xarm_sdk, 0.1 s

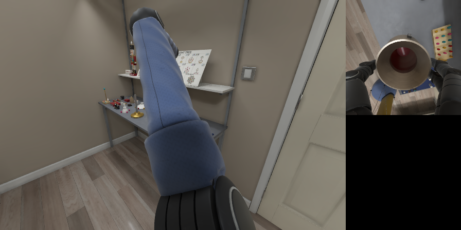R 461 -1035 1015, 1 0 -100, -73 -68 0, 122, tips 0 -74 177, 15 71 178, -15 71 178. Base. Head -72 22. Camera 82 -97 1283, 28 -88 -39, -95 -31 0
arm.set_servo_cartesian([461.3, -1035.0, 1015.2, -179.9, -0.3, -46.9])
arm.set_gripper_position(683)
arm.move_thumb(0.0, -74.0, 176.6)
arm.move_index(15.2, 70.9, 177.8)
arm.move_middle(-15.2, 70.8, 178.0)
base.move(0.0, 0.0, 0.0)
head.move(-72.2, 22.3)

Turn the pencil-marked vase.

arm.set_servo_cartesian([461.1, -1035.2, 1015.3, -179.9, -0.3, -46.9])
arm.set_gripper_position(688)
arm.move_thumb(0.0, -77.5, 177.5)
arm.move_index(15.2, 67.6, 178.2)
arm.move_middle(-15.2, 65.9, 178.5)
base.move(0.1, 0.0, 0.0)
head.move(-72.1, 22.4)
